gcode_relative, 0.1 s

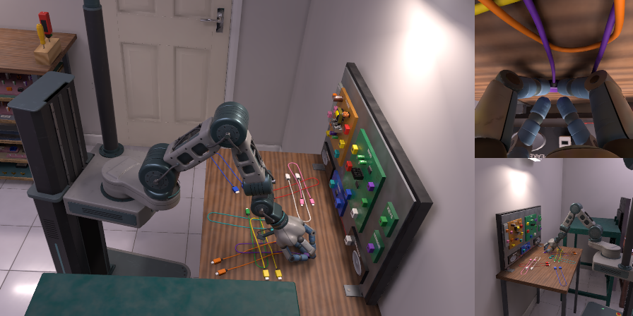R 700 -38 23, 68 1 -73, 50 72 48, 19, tips 0 -19 155, 19 0 155, 0 19 157, -20 0 157. Base. Camera 528 -918 1068, -9 78 -62, 98 18 9

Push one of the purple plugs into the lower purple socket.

G91 G1 X0.0 Y0.0 Z0.0 A0.0 B0.0 C0.0 S20.1
M100 (thumb) 0.0 -4.1 1.5
M100 (index) 7.1 0.0 3.0
